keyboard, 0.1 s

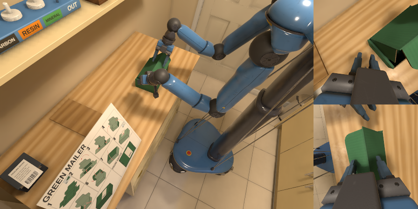R 79 713 818, -26 93 -26, -91 -16 37, 61. L -21 758 683, -42 76 50, 90 27 34, 25. Base. Camera 889, 7 82 57, 100 -9 0

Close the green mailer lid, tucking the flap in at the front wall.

R> x1 L> a11 w17 k3 e6 l2
